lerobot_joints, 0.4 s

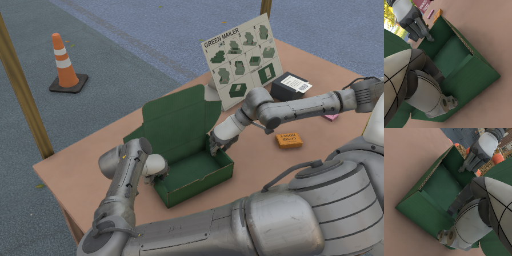R joints 28 39 -56 108 43 -47 -20, 570 -91 64, 26 -1 -97, 22 97 5, 13, tips 15 30 134, 17 70 135, 7 48 71, -11 45 64. L joints 43 43 -58 86 95 -49 -77, 627 145 49, 23 -13 -96, 22 97 -8, 0, tips 17 -38 134, 18 -58 134, 7 -49 66, -11 -47 60. Torso joints 840. Base. Camera 24 559 938, 54 -51 -67, -69 -73 0
{"right_j1.pos": 28.4, "right_j2.pos": 39.2, "right_j3.pos": -55.7, "right_j4.pos": 107.7, "right_j5.pos": 42.9, "right_j6.pos": -47.0, "right_j7.pos": -19.8, "right_grip.pos": 13, "right_thumb_x.pos": 15.1, "right_thumb_y.pos": 29.6, "right_thumb_z.pos": 134.0, "right_index_x.pos": 16.6, "right_index_y.pos": 70.2, "right_index_z.pos": 134.6, "right_middle_x.pos": 7.4, "right_middle_y.pos": 47.7, "right_middle_z.pos": 71.0, "right_ring_x.pos": -10.7, "right_ring_y.pos": 44.6, "right_ring_z.pos": 64.4, "left_j1.pos": 42.8, "left_j2.pos": 42.6, "left_j3.pos": -58.2, "left_j4.pos": 85.5, "left_j5.pos": 95.4, "left_j6.pos": -49.1, "left_j7.pos": -77.5, "left_grip.pos": 0, "left_thumb_x.pos": 16.6, "left_thumb_y.pos": -38.4, "left_thumb_z.pos": 134.0, "left_index_x.pos": 18.2, "left_index_y.pos": -57.6, "left_index_z.pos": 133.8, "left_middle_x.pos": 7.4, "left_middle_y.pos": -49.0, "left_middle_z.pos": 66.0, "left_ring_x.pos": -10.8, "left_ring_y.pos": -46.8, "left_ring_z.pos": 60.3, "t1.pos": 840.0, "forward.pos": 0.0, "left.pos": 0.0, "turn_left.pos": 0.0}

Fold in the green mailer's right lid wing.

{"right_j1.pos": 27.2, "right_j2.pos": 41.9, "right_j3.pos": -52.0, "right_j4.pos": 113.8, "right_j5.pos": 43.0, "right_j6.pos": -48.3, "right_j7.pos": -15.2, "right_grip.pos": 22, "right_thumb_x.pos": 14.3, "right_thumb_y.pos": 22.3, "right_thumb_z.pos": 134.0, "right_index_x.pos": 16.1, "right_index_y.pos": 78.5, "right_index_z.pos": 135.5, "right_middle_x.pos": 6.6, "right_middle_y.pos": 47.0, "right_middle_z.pos": 77.7, "right_ring_x.pos": -10.7, "right_ring_y.pos": 43.6, "right_ring_z.pos": 70.4, "left_j1.pos": 44.0, "left_j2.pos": 42.3, "left_j3.pos": -62.5, "left_j4.pos": 87.5, "left_j5.pos": 87.0, "left_j6.pos": -47.5, "left_j7.pos": -70.5, "left_grip.pos": 0, "left_thumb_x.pos": 19.7, "left_thumb_y.pos": -69.0, "left_thumb_z.pos": 120.8, "left_index_x.pos": 23.2, "left_index_y.pos": -30.6, "left_index_z.pos": 119.8, "left_middle_x.pos": 7.3, "left_middle_y.pos": -48.2, "left_middle_z.pos": 68.6, "left_ring_x.pos": -10.7, "left_ring_y.pos": -46.8, "left_ring_z.pos": 60.7, "t1.pos": 839.5, "forward.pos": -0.1, "left.pos": 0.1, "turn_left.pos": 0.0}
